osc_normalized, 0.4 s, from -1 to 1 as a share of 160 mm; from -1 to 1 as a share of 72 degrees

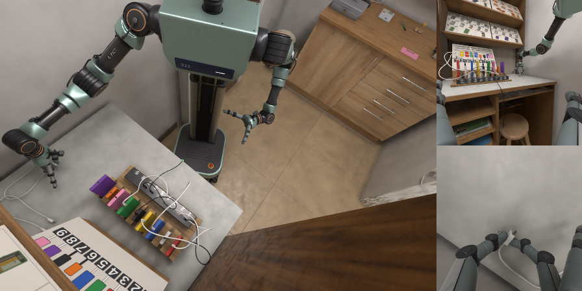R 515 -578 898, 0 -6 -100, 94 34 -2, 48, tips 0 -11 143, 12 104 128, -12 6 143. L 165 169 947, 56 -80 20, -81 -58 -5, 126, tips 0 96 132, 12 -103 128, -12 -103 128. Base. Camera 733 78 1848, -44 4 -90, -16 98 12

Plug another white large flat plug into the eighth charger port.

[0.042, 0.117, -0.006, 0.027, -0.036, -0.371, 0.47, 0.000, 0.000, 0.000, 0.000, 0.000, 0.000, 0.000, 0.000, 0.000, 0.000, 0.000, 0.000, 0.000, 0.000, 0.000, -1.00, 0.000, 0.000, 0.000, 0.000, 0.000, 0.000, 0.000, 0.000, 0.000, 0.000, 0.000, 0.000]
